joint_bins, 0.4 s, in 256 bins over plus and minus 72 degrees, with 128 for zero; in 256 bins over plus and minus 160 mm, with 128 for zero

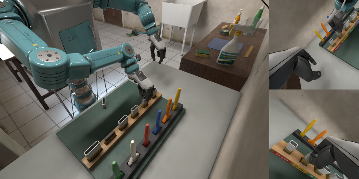R joints 81 19 -97 95 34 -87 102, 540 -76 98, 6 -4 -100, 94 -32 7, 2, tips 14 35 123, 16 59 126, 7 45 63. L joints 72 50 -74 115 49 -66 45, 501 165 157, 0 0 -100, -92 38 0, 14, tips 15 -26 124, 15 -68 125, 6 -43 74. Torso joints 328. Base. Camera 714 -502 562, -35 66 -67, 89 45 -3

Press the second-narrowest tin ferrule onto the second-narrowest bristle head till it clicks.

129 128 129 129 129 127 127 8 128 122 130 127 134 130 128 128 128 128 128 128 128 128 128 128 38 128 128 128 128 128 128 128 128 128 128 128 128 128
